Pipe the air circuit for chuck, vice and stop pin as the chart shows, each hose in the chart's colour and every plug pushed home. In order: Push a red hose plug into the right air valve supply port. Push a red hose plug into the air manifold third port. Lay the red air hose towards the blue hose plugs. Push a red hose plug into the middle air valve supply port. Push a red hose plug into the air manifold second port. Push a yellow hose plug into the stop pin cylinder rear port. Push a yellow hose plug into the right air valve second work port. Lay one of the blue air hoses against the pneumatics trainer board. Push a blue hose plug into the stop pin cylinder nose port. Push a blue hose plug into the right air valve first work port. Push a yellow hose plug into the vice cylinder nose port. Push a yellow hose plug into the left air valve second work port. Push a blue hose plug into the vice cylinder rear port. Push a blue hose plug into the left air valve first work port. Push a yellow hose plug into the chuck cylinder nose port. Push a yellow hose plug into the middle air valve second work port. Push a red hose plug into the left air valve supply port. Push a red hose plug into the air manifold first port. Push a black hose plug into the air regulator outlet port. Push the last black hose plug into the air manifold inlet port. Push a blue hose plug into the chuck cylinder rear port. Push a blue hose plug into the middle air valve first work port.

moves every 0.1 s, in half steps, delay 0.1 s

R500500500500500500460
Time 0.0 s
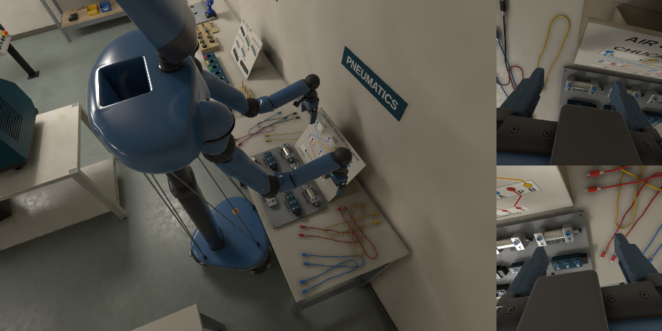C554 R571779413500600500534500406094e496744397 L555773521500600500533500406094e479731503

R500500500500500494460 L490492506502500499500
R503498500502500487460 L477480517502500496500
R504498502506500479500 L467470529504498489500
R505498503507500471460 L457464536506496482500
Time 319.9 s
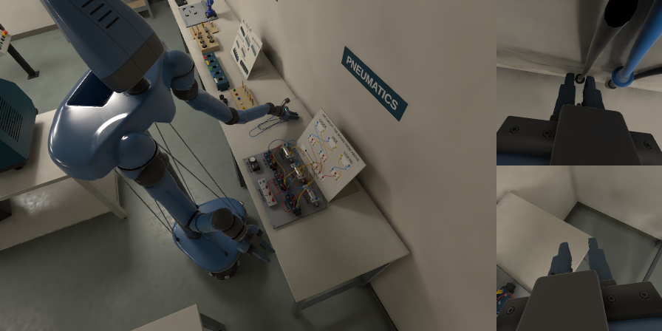C554 R494749326566564462450500413026e410770375 L550828576580557517479500598012e449759520

hold
hold
hold
hold
L500490500503502503500
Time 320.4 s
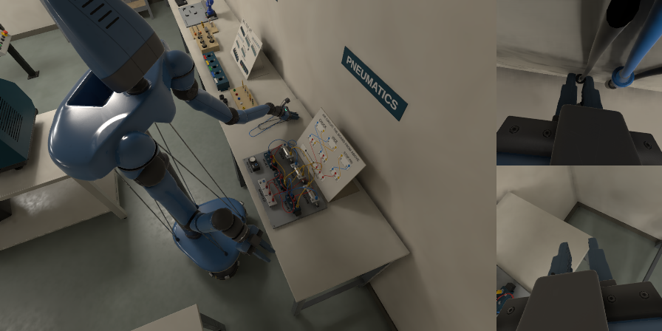C554 R494749326566564462450500413026e410770375 L550828576580557517479500598012e448759520

L499474496505504503500
L494456490511506504500
L487444482518510506500
L481438474522514507500
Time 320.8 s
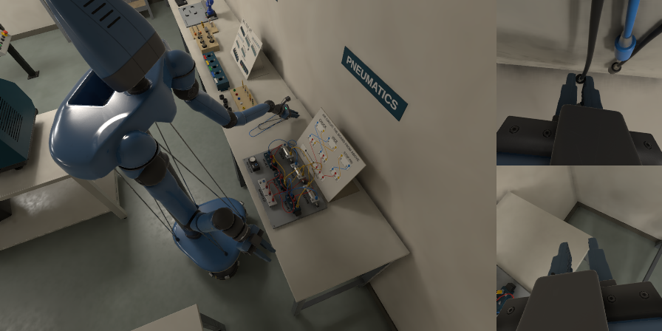C554 R495749326566564462450500413026e410770375 L549820574579559518485491598012e443763515

L474440467525516510500
L469442458530518514500
L465442453534522515500
L462442446537526516500
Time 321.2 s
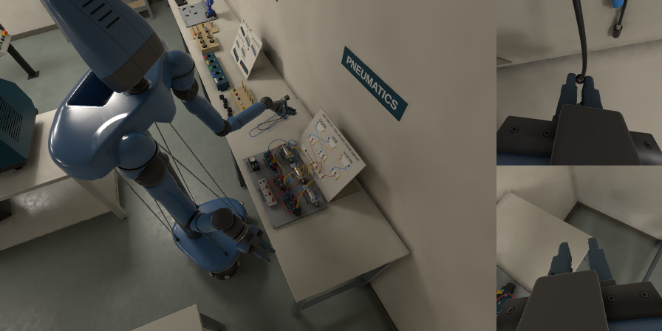C554 R495749326566564462450500413026e410770375 L542806565575562521501468595012e433768505

L456444440540530519500
L452450435541532520500
L451454434541532520500
L453462433539532521500
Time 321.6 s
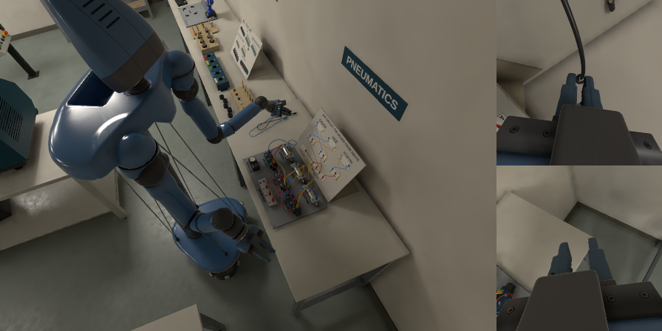C554 R495749326566564462450500413026e410770375 L532795551571566524527442577012e423771496

L451470431539532521500
L450476430538534523500
L449480428538534523500
L447486429536534524500
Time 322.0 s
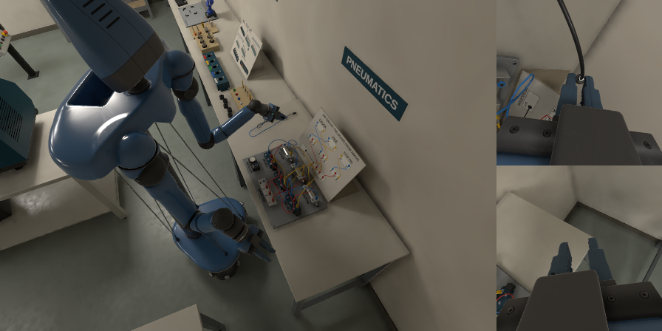C554 R495749326566564462450500413026e410770375 L520789536565570528554431548012e412772489

L447492426535536525500
L447496426535538525500
L447502426535538525500
L447506426535536525500
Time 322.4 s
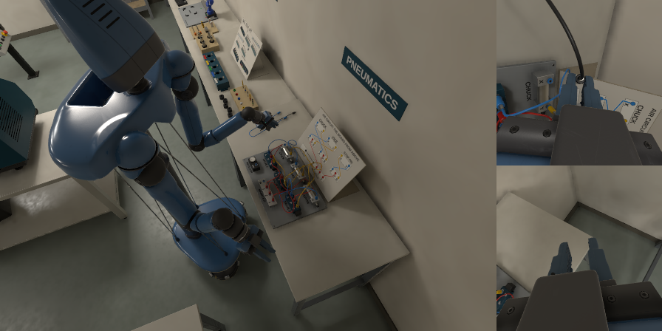C554 R495749326566564462450500413026e410770375 L508787520559574531575435511012e400771487

L447510426533536527500
L447514426531538526500
L449518428531540526500
L450522430529538528500
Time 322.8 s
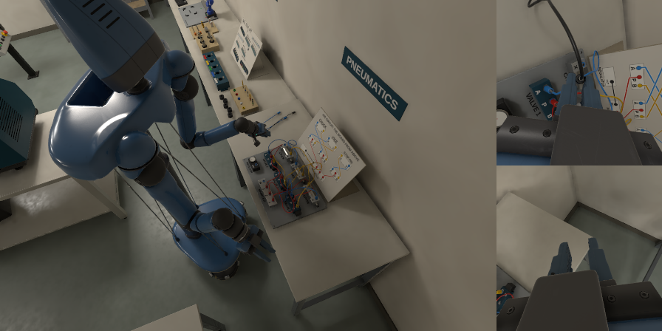C554 R495749326566564462450500413026e410770375 L497790503553577534584453474012e390769493

L451524431528538529500
L451528431526538528500
L453534433526538528500
L453546433525538529500
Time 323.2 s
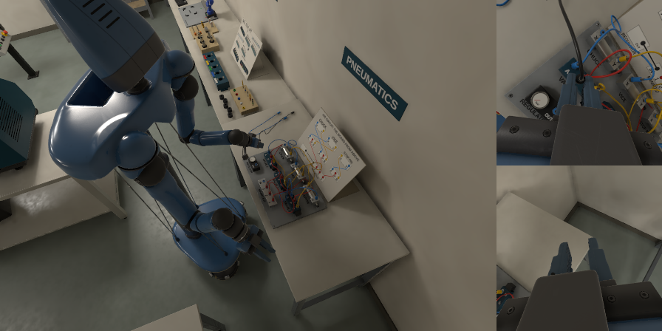C554 R495749326566564462450500413026e410770375 L486795489547580537579479443012e389768502

L452556435523536527500
L465556453515528521500
L484546475509516513500
L492528488
